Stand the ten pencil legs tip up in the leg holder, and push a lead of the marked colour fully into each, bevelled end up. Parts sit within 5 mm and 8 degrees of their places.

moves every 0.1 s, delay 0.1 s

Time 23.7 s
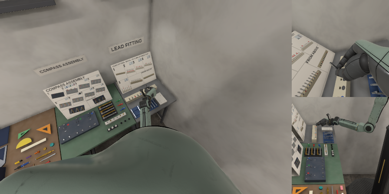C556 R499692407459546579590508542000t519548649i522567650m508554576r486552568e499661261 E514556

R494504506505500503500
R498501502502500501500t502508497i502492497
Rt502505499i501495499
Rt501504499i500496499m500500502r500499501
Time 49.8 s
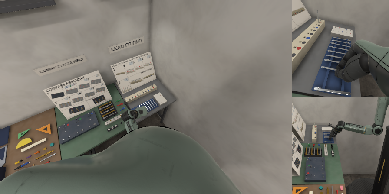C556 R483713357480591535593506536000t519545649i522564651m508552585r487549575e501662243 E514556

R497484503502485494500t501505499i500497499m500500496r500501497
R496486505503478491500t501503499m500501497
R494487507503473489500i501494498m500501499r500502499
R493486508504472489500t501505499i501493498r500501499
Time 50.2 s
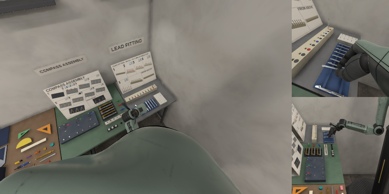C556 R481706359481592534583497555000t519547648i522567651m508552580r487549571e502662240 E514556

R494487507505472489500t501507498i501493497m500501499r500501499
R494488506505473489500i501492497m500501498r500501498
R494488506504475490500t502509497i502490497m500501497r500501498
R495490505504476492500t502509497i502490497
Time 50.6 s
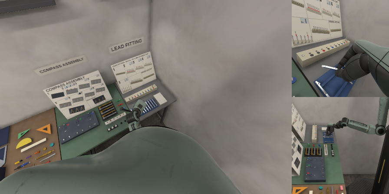C556 R479700362483594531551481584000t519547648i522566650m508554578r487551570e503662235 E514556

R496491505505477493500r500500499
R496493504505479493500m500500499
R496494504505480494500
R496495504505481495500
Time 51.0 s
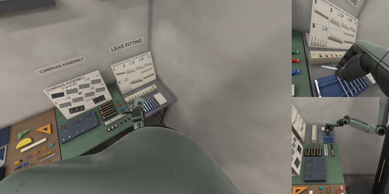C556 R477697364485594531516471594000t520547648i522566650m508554576r487551568e503662233 E514556

R496495504505481495500
R497496503506481495500
R497496503506481495500
R497496503505481495500
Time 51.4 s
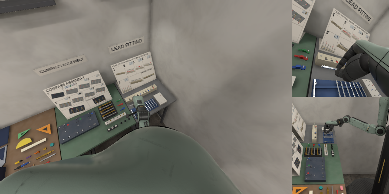C556 R475694366483592534486464592000t520547648i522566650m508554576r487551568e501662234 E514556

R497496504506480495500
R497497504506480496500
R496496504507479495500
R496496503508477494500
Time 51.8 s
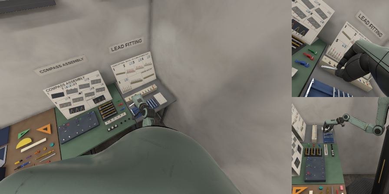C556 R473693368479591537457458580000t520547648i522566650m508554576r487551568e500662239 E514556

R496496504509476493500
R496497503512476492500
R495499503515475492500
R496500502518476492500
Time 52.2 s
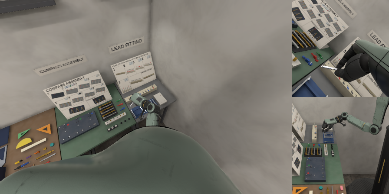C556 R471691369475587542428454552000t520547648i522566650m508554576r487551568e501662248 E514556

R496501502519477492500
R497502501519478492500
R497502502520478492500
R497503502520478492500
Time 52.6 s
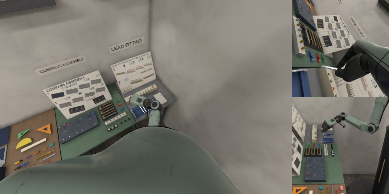C556 R469690371468576556411455510000t520547648i522566650m508554576r487551568e502662255 E514556

R495502506521478492500
R491503514523480493500
R486503522523484494500
R482503529523488495500
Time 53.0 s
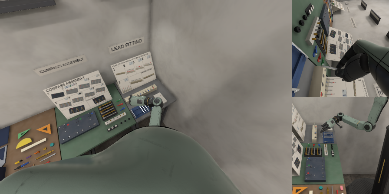C556 R466691374456559567410469468000t520547648i522566650m508554576r487551568e504660265 E514556

R482504529519492497500
R488505520512495498500
R494506510506498499500
hold
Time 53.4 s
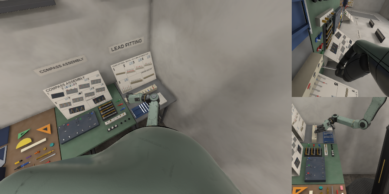C556 R459692385448542575415486449000t520547648i522566650m508554576r487551568e504657276 E514556

R500500500t502505498i500493497
Rt502503499i500495498m500500501
Rm500499502r500499502
Ri501496499m500499503
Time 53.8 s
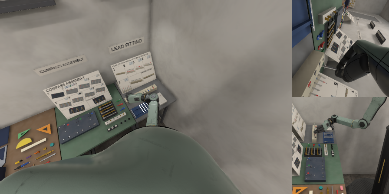C556 R458692387448540575415487449000t520546648i522566650m508554576r487551568e504657277 E514556

R500501501m500499503r500499503
R500502501
R500504501
R500506500
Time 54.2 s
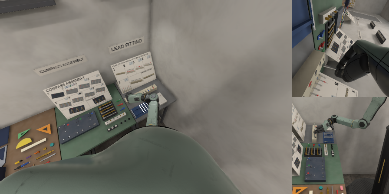C556 R458693387448541575415486449000t521546648i522566650m508553580r487550571e504657278 E514556

R500506500
R500504500
R501502500
hold
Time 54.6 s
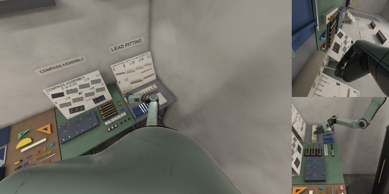C556 R458695387448541575415486449000t521546648i522566650m508553580r487550571e504657278 E514556

R500500500
hold
hold
hold
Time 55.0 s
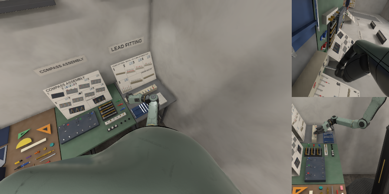C556 R458696387448541575415486449000t521546648i522566650m508553580r487550571e504657278 E514556

R499501501
R499505501
R500508500
R500512500
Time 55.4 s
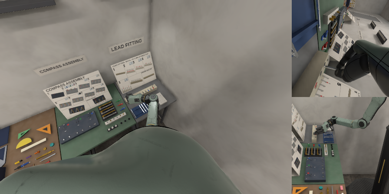C556 R458697387448541575415487449000t521546648i522566650m508553580r487550571e504656279 E514556

R500514501
R500512501
R499508500t500502499i500497499m500500501
Rt500501500i500499500m500500501
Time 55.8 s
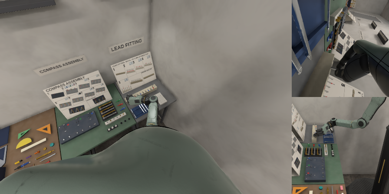C556 R458702388448540575415486449000t520546648i522566650m508553580r487550571e504656280 E514556

Rt500499500i500501500m500500499
Rm500500499
Rt501499500i500501500
Rt501499500i500501500
Rt501498500i500502500
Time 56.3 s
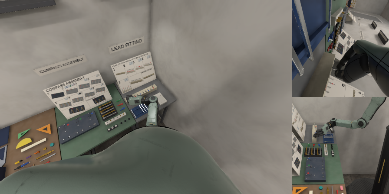C556 R458703387448541575415487449000t520544648i522568651m508553580r487550571e504656280 E514556

hold
Rt499499500i499502500m500500503r500499504
Rr500499506
Rr500499506
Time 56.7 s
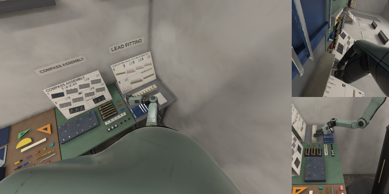C556 R458703387448541575415487449000t520543648i522570650m508553581r487549574e504656280 E514556

Rt499499500m500500503r500499504
hold
Rm499500503r500500501
Rm499500503r500500501
R500499500499500499500
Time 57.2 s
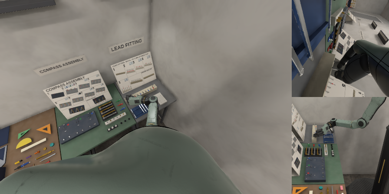C556 R458703388448541575415487449001t519542648i521570650m508553585r487548579e504656280 E514556

R500497501496500497500m500500503
R500495501492500496500
R499493502489500494500m500500502
R498492502487500492500
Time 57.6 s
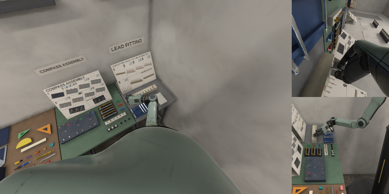C556 R458702388450547572415486450001t519542648i521570650m508553589r487548580e504656281 E514556

R498491502486500491500
R498492503483500490500
R498493504479499487500
R497495505475499485500
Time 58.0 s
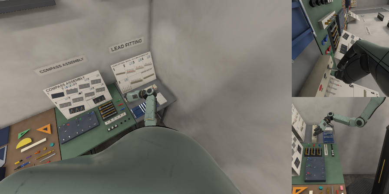C556 R457699388458568560413487453001t519542648i521570650m508553590r487548580e503653286 E514556

R497496506474500485500
R497496506475500485500
R496497505477500486500
R497497504480500488500
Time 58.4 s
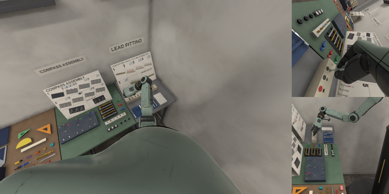C556 R457699389476593529411490456001t519542648i521570650m508553590r487548580e499643304 E514556

R498497503485500491500
R499498502490500494500
R499499500495500497500
R500499500
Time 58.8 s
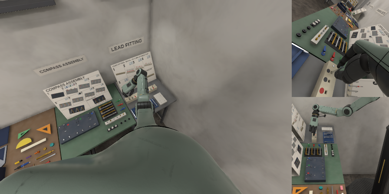C556 R456698389490599506409493458001t519542648i521570650m508553590r487548580e495630319 E514556

hold
hold
hold
hold
R500501501
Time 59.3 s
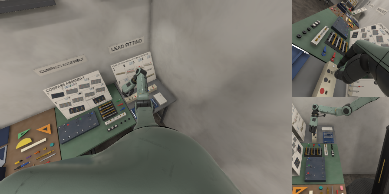C556 R456698389491599504409493458001t519542648i521570650m508553590r487548580e494629320 E514556

hold
hold
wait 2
R501500499t500501500i500497500
Rt500504500i501494500
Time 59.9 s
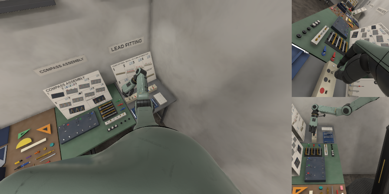C556 R456698390490599504409493458001t519542648i521570650m508553590r487548580e494629320 E514556

Ri501494500
Rt500504500i501494499
Rt500501500i500497499
Rt501505498i501494498m500500499r500500499
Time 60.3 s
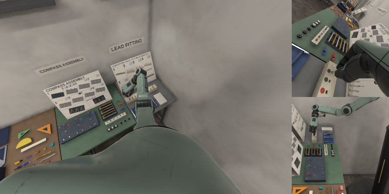C556 R457698389490599505409493458000t519544649i522565651m508553590r487548580e494629320 E514556

Rt501509497i501491497m500500496r500500496
Rt501510496i502490496
Rt501510497i502490496m500500496r500500496
Rm500500496r500500497
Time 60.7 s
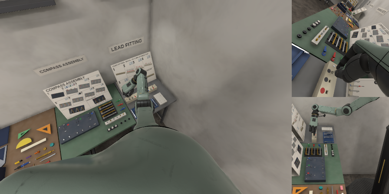C556 R457698389490599504409493458000t519545648i522564650m508553586r487548576e495629320 E514556

Rr500500497
R500499499i501490497m500500496r500501497
hold
Rm501500496r500501497
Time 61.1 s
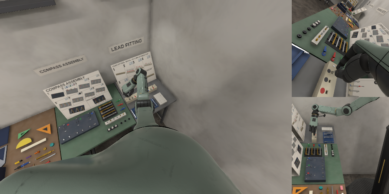C556 R457698389490599505409493458000t519545648i522564650m508553582r487549572e495630319 E514556

hold
Rt502510497m500501497r500501497
hold
R500496500
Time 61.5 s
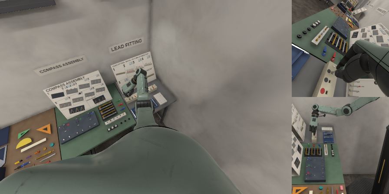C556 R457698389490599505409493458000t519545648i522564650m508553577r487550569e495630319 E514556

R500489500m500500499r500502499
R500482500
R500477500
R502478500500502500500
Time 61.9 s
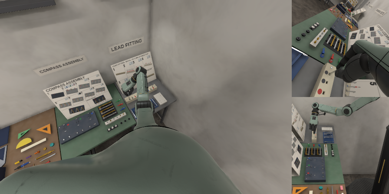C556 R457692389490599505409493458000t519545648i522564650m508554576r487552567e495631319 E514556

R504484501500507500500
R508491503499514500500
R513497504499522500500
R516499505500527500500
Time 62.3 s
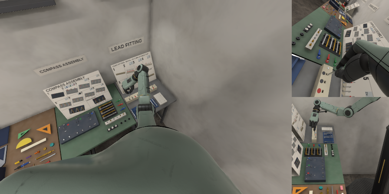C556 R459686390492599506404494473000t519545648i522564650m508554576r487552567e496634315 E514556

R518500505500530500500
R518500506500531500500
R518501506501531500500
R517501506501530500500
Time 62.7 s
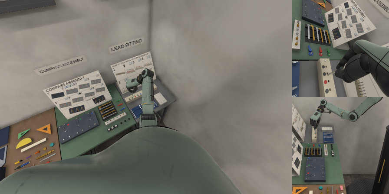C556 R467686393495600508402494519000t519545648i522564650m508554576r487552567e500643304 E514556

R518500506500531500500
R519500508500531500500
R519501509501531499500
R519501510501531499500
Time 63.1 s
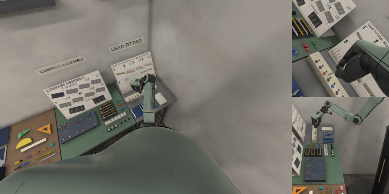C556 R476686396499600509421493562000t519545648i522564650m508554576r487552567e501650294 E514556

R519500511501531499500
R519500512500531499500
R519500512500531499500
R519501512501531499500
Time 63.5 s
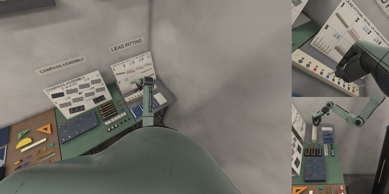C556 R484686401503600508459494591000t519545648i522564650m508554576r487552567e500653288 E514556

R519501512501531499500
R518500512500531499500
R517499513500531499500
R517501514500531499500
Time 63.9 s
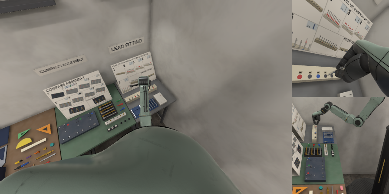C556 R493686406507600506505494600000t519545648i522564650m508554576r487552567e498652289 E514556

R516501514500531499500
R515500514500531499500
R514499514500531499500
R515500514499531499500
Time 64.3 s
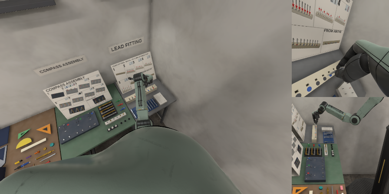C556 R500686412508600503550494586000t519545648i522564650m508554576r487552567e495648297 E514556

R515500514499531499500
R514499513500530499500
R512499512500526499500
R509501508499520499500
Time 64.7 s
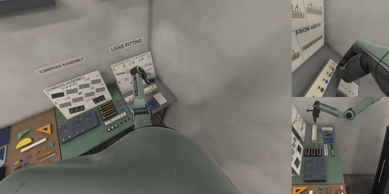C556 R506686418508600499583494555000t519545648i522564650m508554576r487552567e491637311 E514556

R506503504499512499500
R503504502500505499500
hold
R499500500500500500500
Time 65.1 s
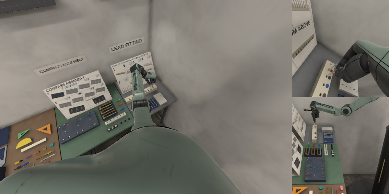C556 R509688420508600497591494541000t519545648i522564650m508554576r487552567e490629319 E514556

hold
R500500500
R500500499
R499501498
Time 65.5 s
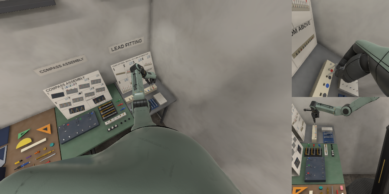C556 R509688420508600497591494541000t519545648i522564650m508554576r487552567e490629320 E514556

R499502498
R499504499
R500506500
R500506501
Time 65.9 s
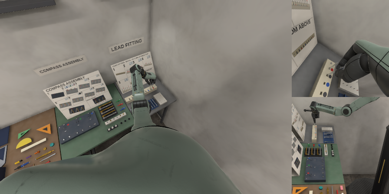C556 R508689419508600497591494541000t519545648i522564650m508554576r487552567e490630319 E514556

R500504500
R500502500
hold
hold
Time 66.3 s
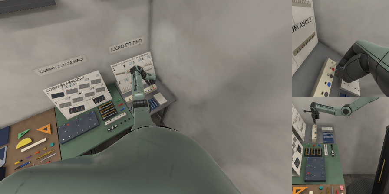C556 R508691419508600497591494541000t519545648i522564650m508554576r487552567e490629319 E514556

R501500499
Rt503510497i501491497
R501504499
R500507499502500501500
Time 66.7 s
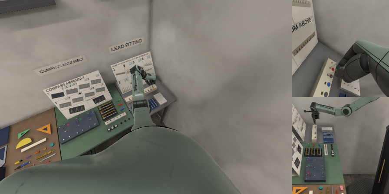C556 R508691419508600497591494541000t520545648i522564650m508554576r487552567e490630319 E514556

R501506499507500505500
R502503498513500508500
R503502497518500511500
R503503496521500513500
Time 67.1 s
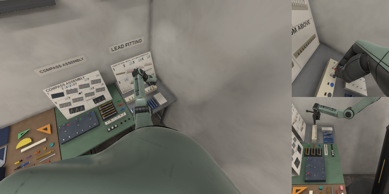C556 R509693419500599511591496541000t520545648i522564650m508554576r487552567e492636313 E514556

R503503496523500514500
R503504496525500515500
R503505496523500513500
R501506497517500510500
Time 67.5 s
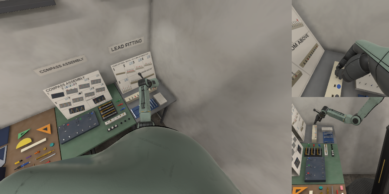C556 R509694419480588543592501540000t521548648i522562650m508554576r487552567e498649295 E514556

R500508499510500506500
R500512501
R499511501t500503499i500496499
Rt500501500i500499500
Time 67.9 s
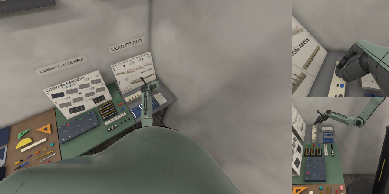C556 R509698419473580554591503541000t521548647i522562650m508554576r487552567e499653287 E514556

Rt500500499i500499499
R500502501t500500499i500499499
Rt501500500i500499499
Ri500500499
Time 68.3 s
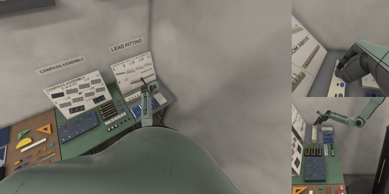C556 R509699419473580554591503541000t520546647i522565650m508554576r487552567e499653287 E514556

Rt501499500i500501499
Ri500500499
hold
Rt500501499
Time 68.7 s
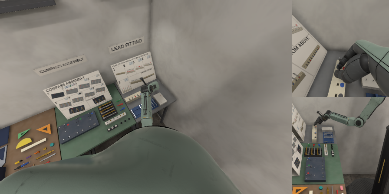C556 R509699419474580554591503541000t521544648i522566649m508554576r487552567e499653287 E514556

hold
hold
Ri500499500
Rt500502500
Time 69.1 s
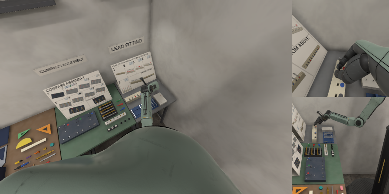C556 R509699419474580554591503541000t521544647i522566649m508554576r487552567e499653287 E514556

hold
hold
R501499499i500498500
R504499494
